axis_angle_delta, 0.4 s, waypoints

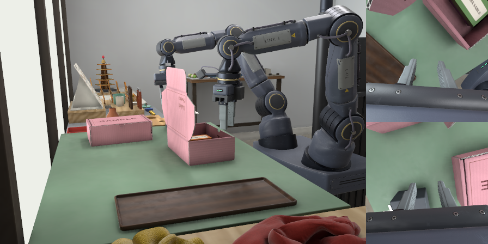R 496 -302 150, 0 9 -100, 98 -18 -2, 40. L 470 171 149, 1 -3 -100, -79 -62 1, 40. Base. Camera 952 1089 377, -34 -92 -21, -94 35 -2

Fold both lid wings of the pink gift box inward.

right position: 0.0 0.0 0.0; rotation: -0.62 -0.78 -0.08 0.1
left position: 6.2 4.3 0.0; rotation: -0.19 -0.08 -0.98 27.5
base: 0.0 0.0 0.0
